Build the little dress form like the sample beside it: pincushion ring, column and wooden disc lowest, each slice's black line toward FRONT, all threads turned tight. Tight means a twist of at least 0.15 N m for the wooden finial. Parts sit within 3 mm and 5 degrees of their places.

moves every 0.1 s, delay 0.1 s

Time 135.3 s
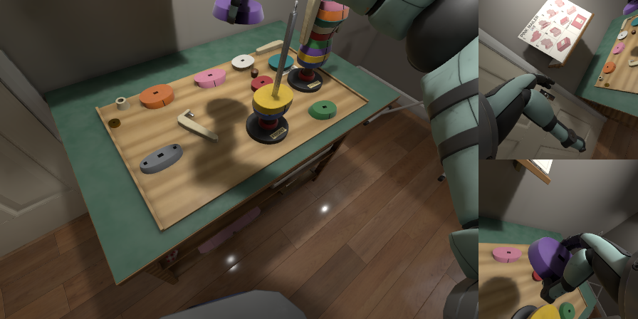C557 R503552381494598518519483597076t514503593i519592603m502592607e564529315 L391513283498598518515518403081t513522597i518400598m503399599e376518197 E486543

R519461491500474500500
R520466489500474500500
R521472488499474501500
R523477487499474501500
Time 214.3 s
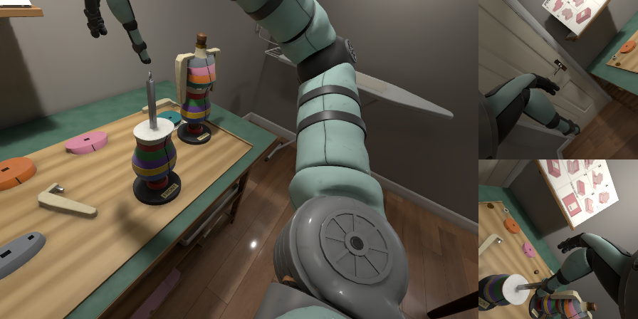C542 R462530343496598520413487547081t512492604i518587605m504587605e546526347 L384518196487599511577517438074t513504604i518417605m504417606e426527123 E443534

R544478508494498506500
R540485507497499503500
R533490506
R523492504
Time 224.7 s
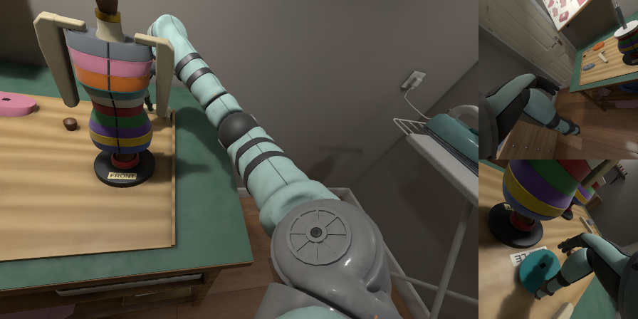C544 R455595374500600499425500434081t512491604i518588605m504588605e521571344 L393513191487599511576517437074t513504604i518417605m504417606e426528122 E443534

hold
hold
Ri500505498m500507499
Ri501504499m500509498
Ri502504499m500509498
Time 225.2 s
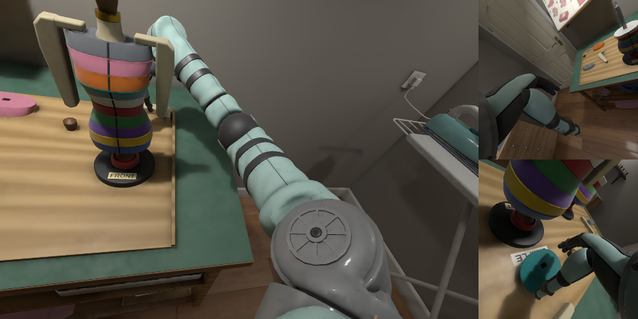C544 R455595374500600500425500434081t512491604i518589604m504592605e521572344 L393513191487599511576517437074t513504604i518417605m504417606e426528122 E443534

Ri502504498m500509497
Rm500509497
Ri500504498m500509496
Rm500509496
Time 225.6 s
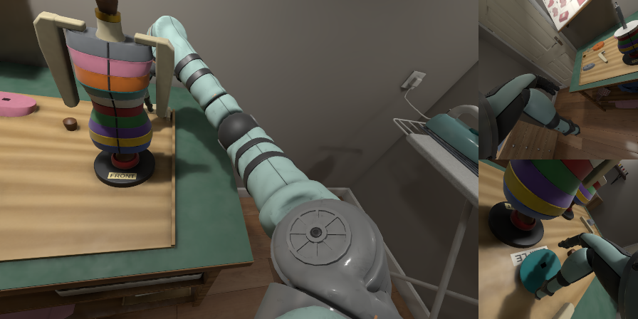C544 R455595374500600500425500434081t512491604i520591603m504602602e521572344 L393513191487599511576517437074t513504604i518417605m504417606e426528122 E443534

hold
Rm500505498
Rm500504498
Rm500504498
Ri501504498
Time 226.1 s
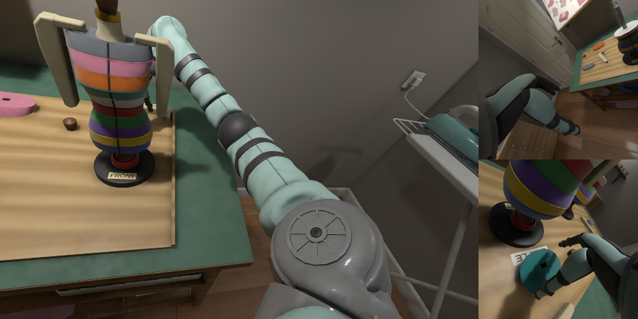C544 R455595374500600500425500434081t512491604i519592603m504614597e521572344 L393513191487599511576517437074t513504604i518417605m504417606e426528122 E443534

R501500499m500503499
R502508499i501504498m500503499
R502517498i500504498m500503499
R502523498i500504498m500503498
R502525498i500504498
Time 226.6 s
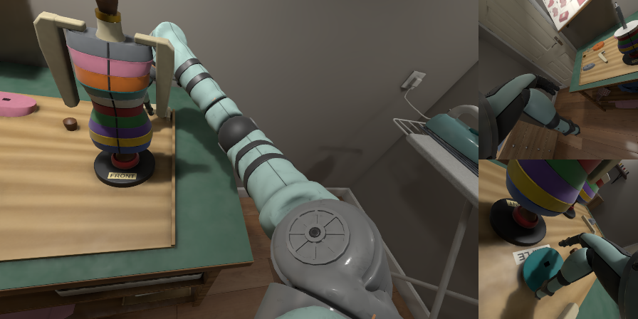C544 R455599374500600500425500434081t512491604i520594602m504618595e522574343 L393513191487599511576517437074t513504604i518417605m504417606e426528122 E443534

R501521499i500504498
R501514499i500504498
R501510499i500504497
Ri500504497
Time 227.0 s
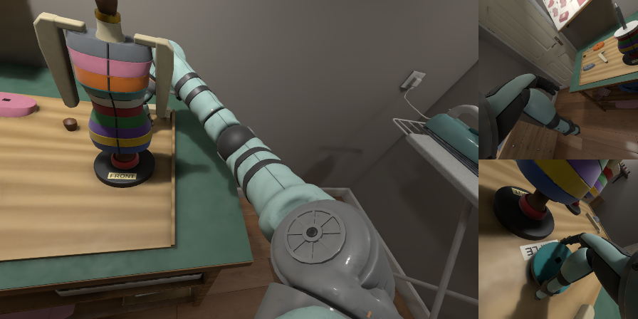C544 R455607374499600499425499434081t512490603i521600599m504619594e522579342 L393513191487599511576517438074t513504604i518417605m504417606e425529122 E443534

Ri499504497
Rt500503501i498504497
Rt499500500i500504497m500493505
Rt499500500i502504497m500490507
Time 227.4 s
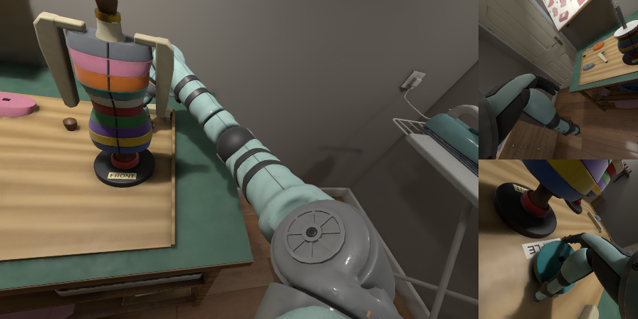C544 R455610374500600499425500434081t513488603i521605596m504620594e522579342 L393513191487599511576517437074t513504604i518417605m504417606e425528122 E443534

Rt500501500i504504497m499490506
Rt501501500i505504497m499490505
Ri503504497m499489505
Ri500505496m499489505
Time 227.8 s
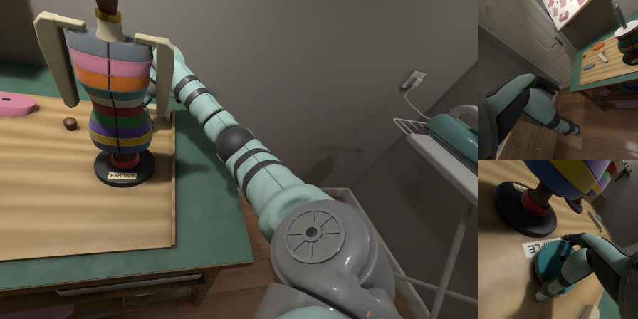C544 R455610373500600500425500434081t513487602i525608594m503609600e522579342 L393513191487599511576517437074t513504604i518417605m504417606e426528122 E443534

Ri498505495m500489504
Ri498505495m500489504
Ri499505496m501489504
Rm502489503
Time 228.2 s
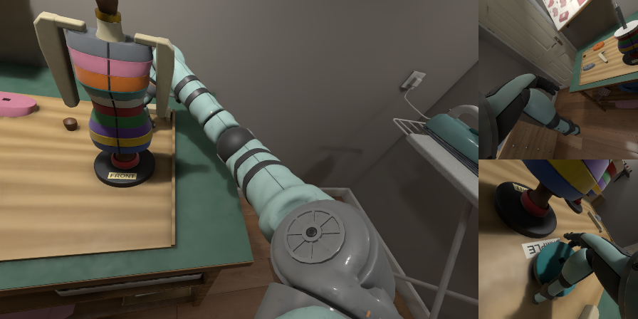C544 R455610373500600500425500434081t514485601i524612590m502603603e522579342 L393513191487599511576517437074t513504604i518417605m504417606e426528122 E443534

Ri501504496m502489504
hold
hold
R501499502501503500500
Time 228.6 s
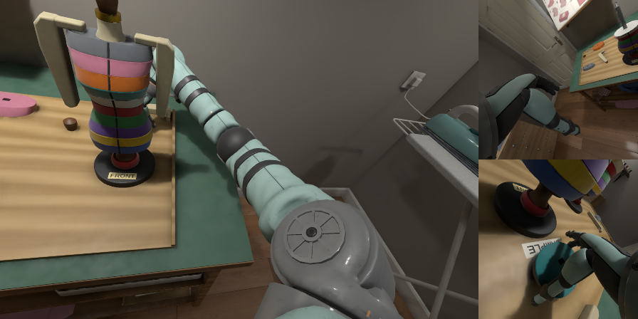C544 R455610373500600500425500434081t514483600i524617585m503600604e522579342 L393513191487599511576517437074t513504604i518417605m504417606e426528122 E443534

R500499505501506500500
R500499505500510500500
R501499504500513500500e504508499
R501499502500515500500
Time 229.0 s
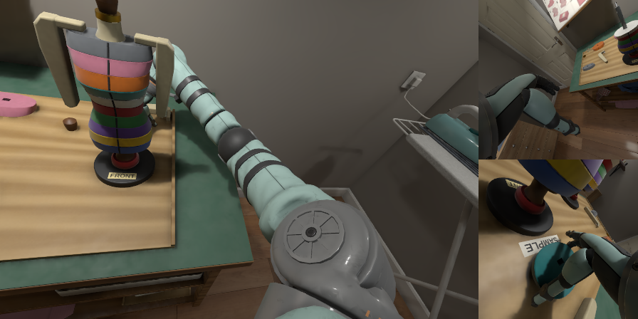C544 R455609375500600500421500439081t514482600i525618585m504599604e523580342 L393513191487599511576517437074t513504604i518417605m504417606e425528122 E443534

R500500501500516500500
R500499502500517500500
R501499502500517500500
R501500501500517500500
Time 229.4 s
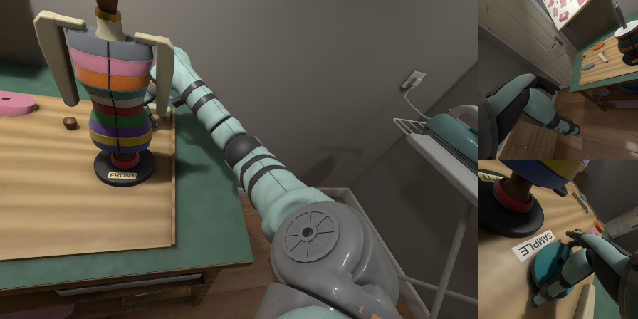C544 R455609376500600500409500459081t514482600i525618585m504599605e528583341 L393513191487599511576517437074t513504604i518417605m504417606e426528122 E443534

R500500501500517500500
R500499502500517500500
R500499502500517500500
R500500501500516500500
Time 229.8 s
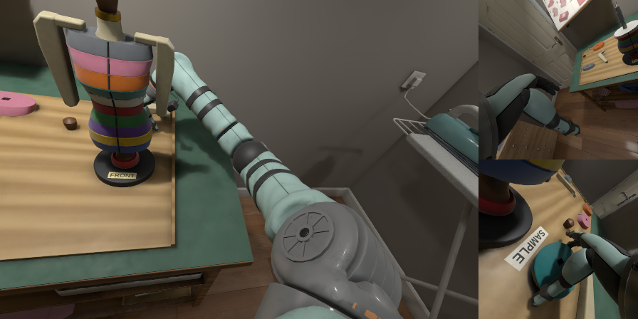C544 R455609377500600500401500487081t514482600i525618585m504599605e533586341 L393513191487599511576517437074t513504604i518417605m504417606e426528122 E443534

R500500501500515500500
R500500501500513500500
R500499500500511500500
R500499500500508500500
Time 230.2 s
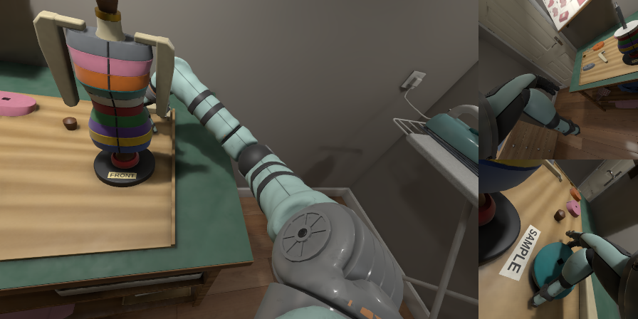C544 R454609378500600500400500510081t514482600i525618585m504599605e536587341 L393513191487599511576517437074t513504604i518417605m504417606e426528122 E443534

R500500500500505500500
hold
hold
hold
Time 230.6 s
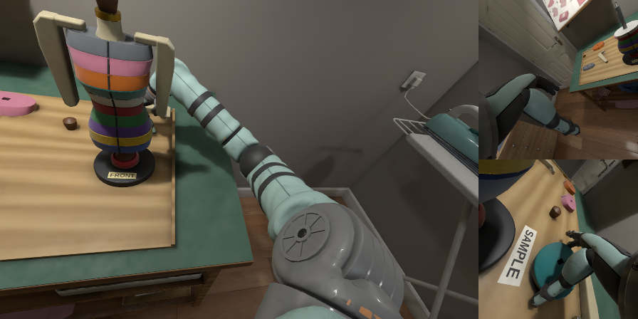C544 R454609378500600500402500519081t514482600i525618585m504599605e537588340 L393513191487599511576517437074t513504604i518417605m504417606e426528122 E443534

R501499500t500503501m500496501
R501498500t500501500m500500501
Rt500499499i500501499m500501499
Rt500498499i500502498m500501499
Rt500497499i500503497m500502498
R501496499t500496498m500503498
R501488499t499492494i497499500m500508491
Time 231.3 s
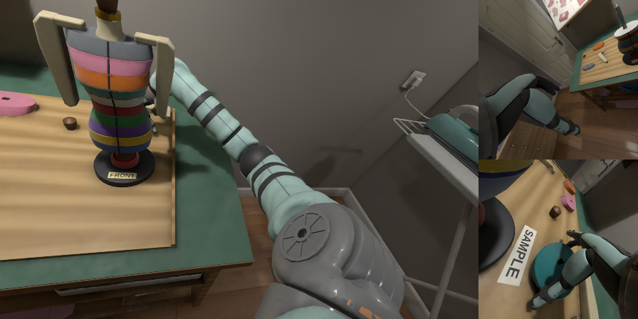C544 R454609378500600500402500518081t514479598i525619583m504602603e537587340 L393513191487599511576517437074t513504604i518417605m504417606e426528122 E443534

R501480500t499492493i495497502m500510489
R501473500t499494494i495493505m499507491
R500471499t499496496i497496503m499503496
R501476499t500499499i498497502m499500499
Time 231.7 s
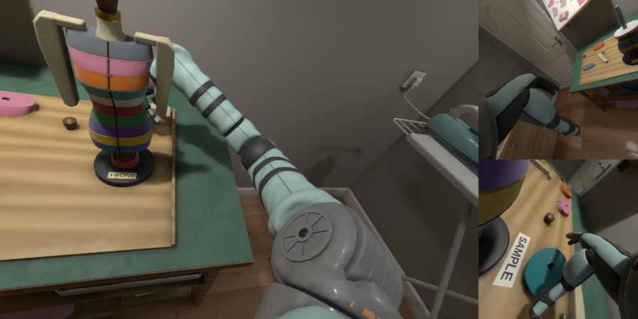C544 R454600378500600500402500518081t513471591i520614589m504610593e537584342 L393513191487599511576517437074t513504604i518417605m504417606e426528122 E443534

R501483499i499496502e494494502
R501490500m500499500
hold
Rt499500499
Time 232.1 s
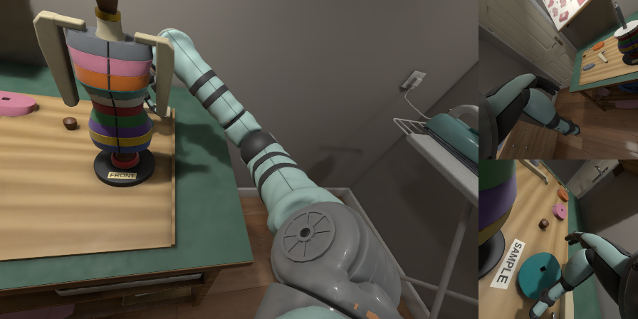C544 R454594378500600500402500518081t513470591i518609591m503610592e536580343 L393513191487599511576517437074t513504604i518417605m504417606e426528122 E443534

hold
Rt500502502i500496503m500496503
R502498502502496499500t500508507i500491507m500491507
R503497504503492499500t500511509i500487509m500487509
R504496505505487499500t500510506i500487508m500487508
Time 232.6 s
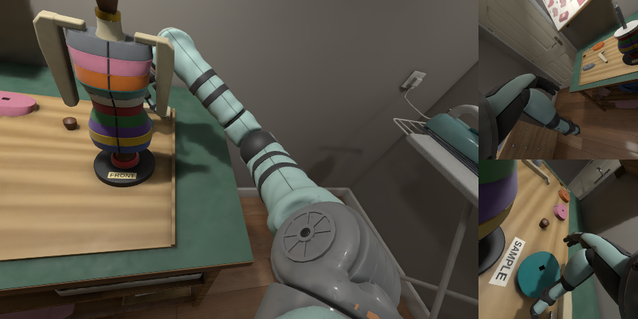C544 R454594379501600502401500514081t513474594i518603596m503604597e535580344 L393513191487599511576517437074t513504604i518417605m504417606e426528122 E443534

R504496504506482499500t500506504i500487508m500487507
R503496502507479500500t500505502i500489505m500488504
R502497501508478500500t500504502i500489503m500488502
R503497501508477501500t500505503i500490502m500489501
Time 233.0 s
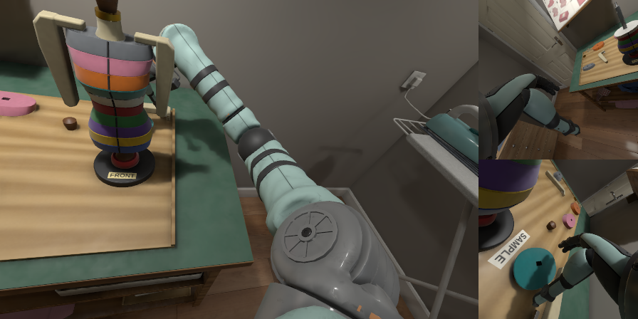C544 R456593381499599511401501486081t513484600i518588604m503587605e534578344 L393513191487599511576517437074t513504604i518417605m504417606e426528122 E443534

R503497500508477501500t500506503i500493501m500495500
R503497500508477502500t500507503i500494500m500495500
R503497500507476503500t500511502m500496500
R503497500507476503500t500511501i500497500m500496500
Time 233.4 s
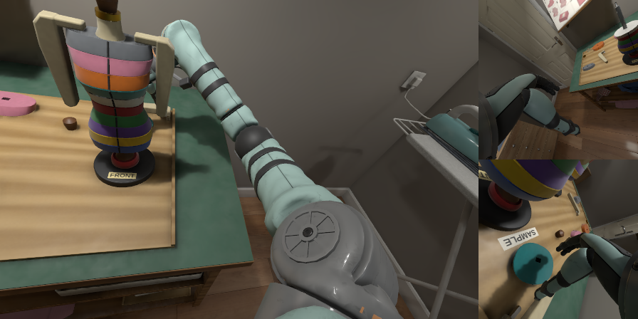C544 R456593382491597522412502453075t513491604i518578605m503579605e532577344 L393513191487599511576517437074t513504604i518417605m504417606e426528122 E443534

R503497501507477504500t500506500
R503498501506478504500t500504500
R503499501505480504500i500498500m500499500e488499498
R503499501505483504500t500508501i500495500m500497500
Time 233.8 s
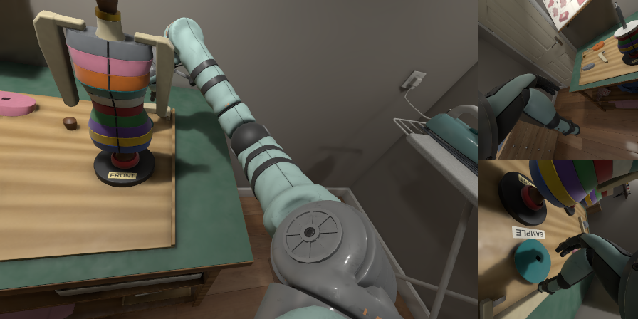C544 R457592382477594525433504426063t513500604i518576605m503576605e529576344 L393513191487599511576517437074t513504604i518417605m504417606e426528122 E443534

R502501500504486503500t500502500i500499500m500499500
R502503500502491502500t500501500i500502500m500501500
R502506500501495501500
R501504499
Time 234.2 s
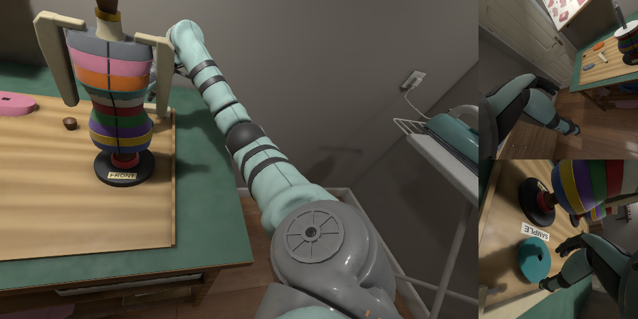C544 R457594383468592525448505415059t513503605i518575605m503575605e527576344 L393513191487599511576517437074t513504604i518417605m504417606e426528122 E443534

hold
hold
Ri500503500m500507500
Ri500509499m500511500
Ri501511498m500511499
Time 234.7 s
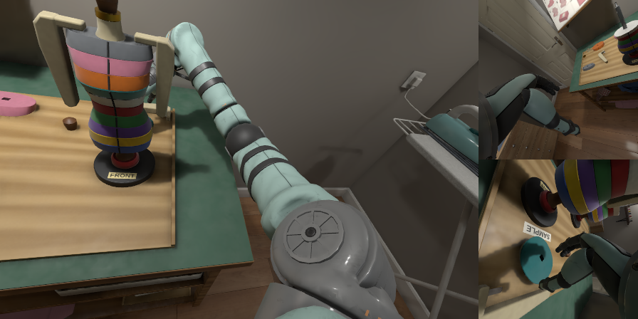C544 R457595383468591525449505414061t513503605i518576605m503577605e526577343 L393513191487599511576517437074t513504604i518417605m504417606e426528122 E443534

Ri502511498m500511499
Ri502510497m500511498
Ri501510496m500511497
Ri501510496m500511497
